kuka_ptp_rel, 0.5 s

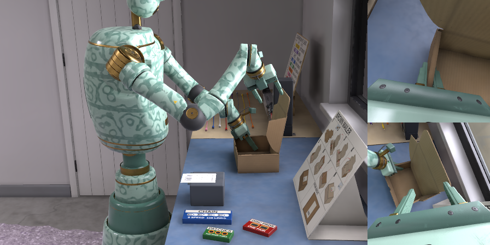R joints 56 20 -27 100 94 -119 -7, 563 -110 293, 39 46 -79, 91 -10 39, 72. L joints 42 18 -66 93 38 -97 99, 508 79 25, 56 6 -83, 9 -100 -1, 9. Torso joints 381. Base. Camera 482 -1861 702, -13 95 -28, 99 13 -4

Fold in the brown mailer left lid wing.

R: PTP_REL {A1 4.14, A2 -8.54, A3 -2.40, A4 -18.76, A5 -6.19, A6 4.33, A7 -17.71}
R: GRIP(72.2)
L: GRIP(0.5)
